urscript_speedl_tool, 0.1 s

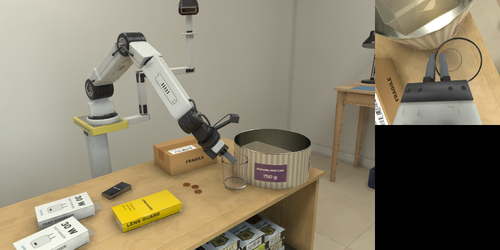R 121 369 851, 65 73 20, 29 0 -96, 8. Camera 1339, -1 28 96, 100 5 0

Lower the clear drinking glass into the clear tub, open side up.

speedl(in_tool([0.122, 0.005, -0.162, 0.08, -0.01, -0.15]), a=5)
rq_move(255)
